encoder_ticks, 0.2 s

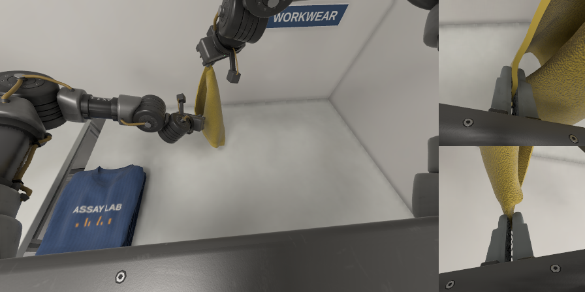R joints 121 15 -103 105 -59 -13 153, 615 -19 1199, 64 30 -71, -46 89 -5, 4. L joints 87 21 -111 109 -31 -56 131, 618 42 966, 77 -30 -56, -36 -93 0, 4. Torso joints 768. Base. Head -5 55. Camera 122 -6 1453, 57 -5 -82, -9 -100 0
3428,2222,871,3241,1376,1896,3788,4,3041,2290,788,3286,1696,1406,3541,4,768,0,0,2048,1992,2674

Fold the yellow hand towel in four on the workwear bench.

3429,2221,871,3241,1375,1895,3790,0,3041,2291,788,3286,1697,1406,3541,5,768,0,0,2048,1994,2674
